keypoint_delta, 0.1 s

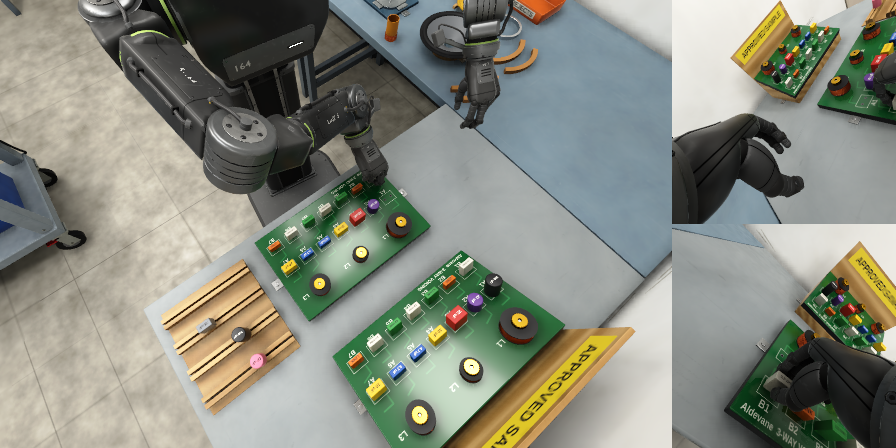R 82 676 385, 0 100 0, 60 0 -80, 6, tips 13 30 104, 20 48 106, 6 49 104, -9 36 47, -18 35 43. L 271 549 466, -1 100 0, -25 0 97, 39, tips 12 -14 105, 20 -65 106, 5 -65 105, -8 -33 56, -18 -32 50. Base. Camera 702, -2 94 35, 100 2 0

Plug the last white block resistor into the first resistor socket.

R500512500502499495495499505t503526488i497485494m499489495r500500500l500500500 L500500500500501504502501495t500500500i500500500m500499500l500500500 B500500500
